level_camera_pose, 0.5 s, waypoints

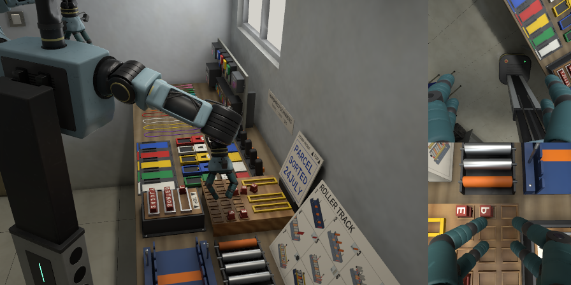R 43 836 1121, 7 89 -45, -98 -1 -18, 30, tips 19 -23 131, 19 23 131, -19 22 131, -19 -23 131. L -511 446 1473, 0 100 0, 91 0 -42, 112, tips 19 66 131, 19 -66 131, -19 -66 131, -19 66 131. Base. Camera 911, 1 49 87, 100 -2 0
R511709530507589455402499482030t500500500i500500500m500500500r500500500 L372612618500600500591500458112t500500500i500500500m500500500r500500500 B500500500

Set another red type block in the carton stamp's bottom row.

R530712519509589456402501481030
